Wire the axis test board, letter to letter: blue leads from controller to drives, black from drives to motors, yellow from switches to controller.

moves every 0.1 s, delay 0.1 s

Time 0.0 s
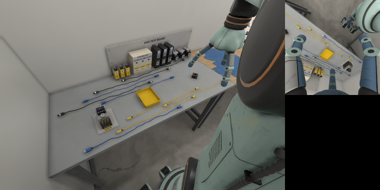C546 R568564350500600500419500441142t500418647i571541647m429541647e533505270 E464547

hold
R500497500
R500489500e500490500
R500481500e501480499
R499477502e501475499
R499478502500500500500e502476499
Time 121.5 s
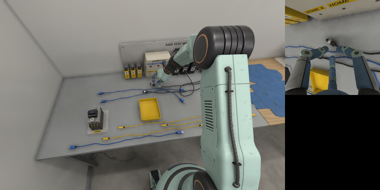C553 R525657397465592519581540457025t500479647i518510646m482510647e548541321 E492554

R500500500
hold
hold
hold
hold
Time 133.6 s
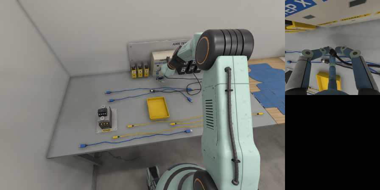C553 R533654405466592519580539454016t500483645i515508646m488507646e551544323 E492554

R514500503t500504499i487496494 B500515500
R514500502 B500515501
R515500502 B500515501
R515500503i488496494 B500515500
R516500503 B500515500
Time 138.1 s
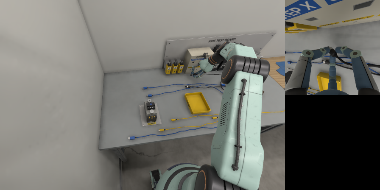C553 R598654415466592519580539454016t500483646i515509647m488507646e584568328 E492554

Rm513498494
hold
hold
Rt500502499
hold
hold
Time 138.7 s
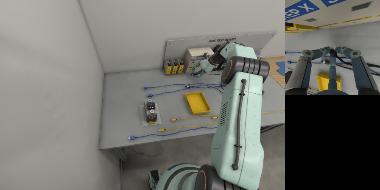C553 R598654415466592519580539454016t500483646i515509647m488508646e584569328 E492554

R511493499t500505498i483494491m515496492
R522487499501502501500t500511494i477491486m522493486
R534487498502509504500t500513494i475489485m524491485
R541490497504515506500t500512494m524491485
R541494496506520507500
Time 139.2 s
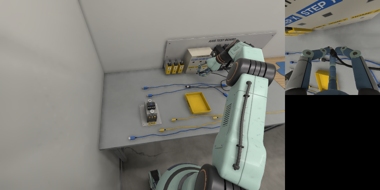C553 R612649415465590527572544446014t500485645i514508646m488507646e592570325 E492554

R537497496507524508500i476490485m524491484
R534499496509524508500
R534500497510524507500
R533501497510524506500t500510495
R533502496510525505500
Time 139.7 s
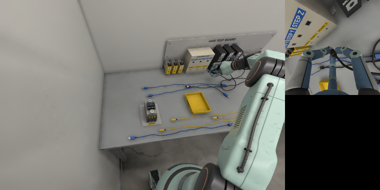C553 R631648414471578556535563431014t500485645i514508646m488507646e600562317 E492554

R532504496511525504500
R532505498511524503500
R530512503510523502500
R526519511509521501500
R514519522506513500500
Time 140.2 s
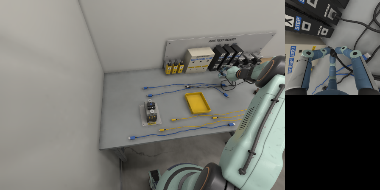C553 R649653415497564577501577436014t500485645i514508646m488507646e603562315 E492554

R503513530503506499500
R498508529
R496505522
R498502511501500500500
hold
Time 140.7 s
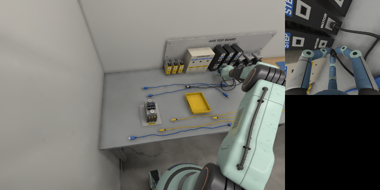C553 R649657427501562579498579438014t500485645i514508646m488507646e602573320 E492554

hold
hold
hold
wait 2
R499500504502499500500t500509495i475490485m525492484
R498500508504497499500
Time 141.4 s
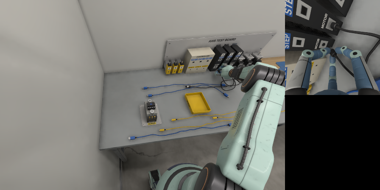C553 R649657428501560580498580440014t500485645i514508646m488507646e602573320 E492554

R498500509505497499500
R499500507505497500500i475491485
R499499506504498500500
R499500505t500509496
R499500505
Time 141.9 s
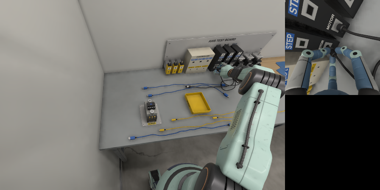C553 R648657432498555584501584445014t500485644i514509646m488507646e603578321 E492554

R499500505
R499500504
R499500504
R499500505i476491486
R499500506i477491486m525492484
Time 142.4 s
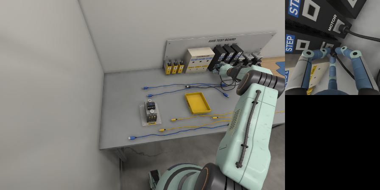C553 R648657434498555584501584445014t500486644i513509646m488508646e602579322 E492554

hold
Rm525492484
hold
Ri476490486
Rt500511494i471486480m530488478
Rt500521487i461480466m539482464
R499500504t500523486i460479463m540481461
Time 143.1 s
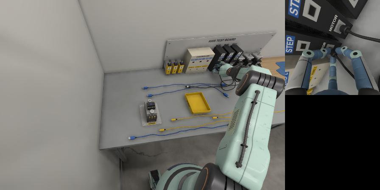C553 R648657434498555584501584445013t500487644i513510645m489508645e602580322 E492554

R499500505t500522486m540481461
R499501506i460479463
R499501507m539481463
R498501507t500520487
R498501509
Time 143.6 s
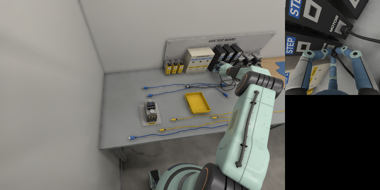C553 R648656435498555584501584445012t500489643i513510645m489509645e602581323 E492554

R498500510
R498500510t500523484i463476466m536476465
R498501511
R498501511
R498501510
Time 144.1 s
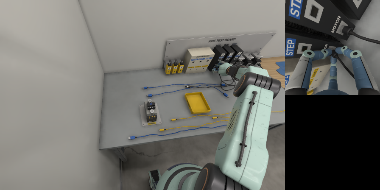C553 R648656437498555584501584445012t500490642i514510645m490510645e602583323 E492554

hold
R498501510
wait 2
R499501507t500511493i478486486m521485486
R499501503t500499500i499500500m501500500
R499501501t500498500i501501500m499501500
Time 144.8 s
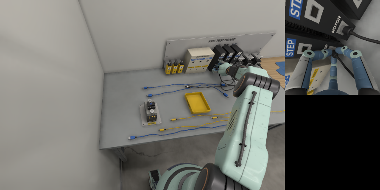C553 R648656437498555584501584445012t500490641i514510646m489511645e602582323 E492554

R500501499t500496500i503502500m497502500
R500501496t500492502i504502499m493502500
R500501495t500487505i505502500m491502501
R501499495t500487505m493500501
R501497495
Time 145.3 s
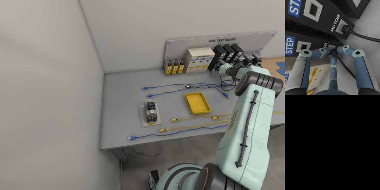C553 R648657435498555584501584445028t500481644i520513646m481514646e602580322 E492554

R501492491t500491503m498499500
R500488485t500492502
R492484478499497500500t500500501
R483483472497493500500t500503499
R477485473494486499500t500504499
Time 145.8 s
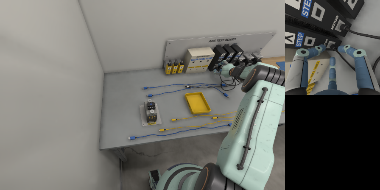C553 R646651427496555583503583445036t500471647i521513646m479513646e601566318 E492554

R475490477491479499500t500507499i497497500m504498500
R477494483490476498500t500505500
R479496486490475497500t500504500i497498500
R479497487490474496500t500508497i489494496m510494496
R479498487491474496500t500501500i499500500m501499500
